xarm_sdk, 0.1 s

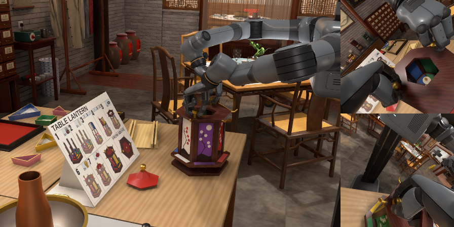R 494 -17 257, -1 0 -100, -87 50 1, 16, tips 16 30 123, 25 63 125, 6 64 124, -14 42 56. L 522 152 250, -1 0 -100, -92 38 1, 14, tips 17 -32 122, 25 -64 124, 6 -62 123, -13 -40 58. Base. Camera 287 1460 712, 23 -91 -33, -97 -26 3
right.set_servo_cartesian([494.1, -16.8, 257.5, 179.7, -0.3, -119.7])
right.set_gripper_position(146)
right.move_thumb(16.3, 30.5, 122.9)
right.move_index(25.0, 63.0, 124.5)
right.move_middle(5.6, 63.8, 124.3)
right.move_ring(-13.5, 42.5, 56.5)
left.set_servo_cartesian([521.6, 152.4, 249.5, 179.4, -0.2, -112.6])
left.set_gripper_position(128)
left.move_thumb(16.6, -31.7, 122.2)
left.move_index(25.0, -63.7, 124.3)
left.move_middle(5.6, -61.5, 123.4)
left.move_ring(-13.3, -40.3, 58.2)
base.move(0.0, 0.0, 0.0)

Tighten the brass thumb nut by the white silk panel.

right.set_servo_cartesian([494.7, -17.6, 257.1, 179.7, -0.3, -119.8])
right.set_gripper_position(15)
right.move_thumb(21.8, 64.9, 106.9)
right.move_index(23.0, 43.5, 117.0)
right.move_middle(5.6, 45.3, 115.8)
right.move_ring(-13.4, 42.5, 56.4)
left.set_servo_cartesian([522.1, 151.6, 258.1, 179.5, -0.2, -112.6])
left.set_gripper_position(148)
left.move_thumb(16.7, -30.8, 121.6)
left.move_index(25.0, -66.1, 123.3)
left.move_middle(5.6, -63.5, 122.9)
left.move_ring(-13.3, -41.0, 57.6)
